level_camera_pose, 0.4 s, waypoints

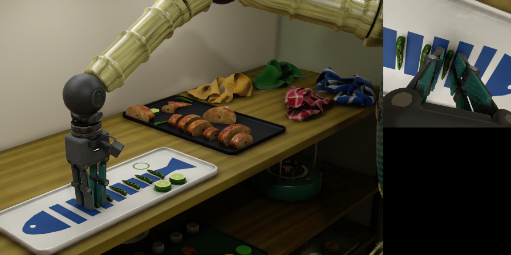R -216 629 1213, 0 100 -1, -68 0 -73, 22. Base. Camera 656, 0 36 93, 100 0 0
R446657553500600499432500427022 B500500500

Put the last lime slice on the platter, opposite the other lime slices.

R446654553500600499432500427022
